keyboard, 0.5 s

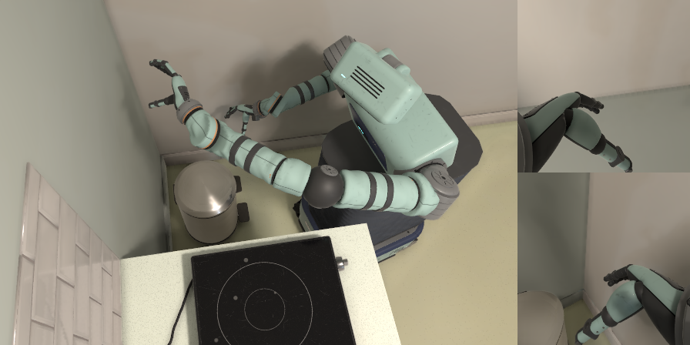R -61 1426 921, -44 82 -37, -63 0 77, 81, tips 13 -10 103, 18 89 104, 3 90 105. L -240 887 686, -90 29 32, -11 57 -81, 81, tips 13 10 103, 18 -89 104, 3 -90 105. Camera 1976, 2 89 45, 100 -2 0

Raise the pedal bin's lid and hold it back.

R> x19 thumb 0 14 1 index 0 -15 1 middle 0 -14 0 L> a1 f32 w19 q2 l4 x19 thumb 0 -14 1 index 0 15 1 middle 0 14 0
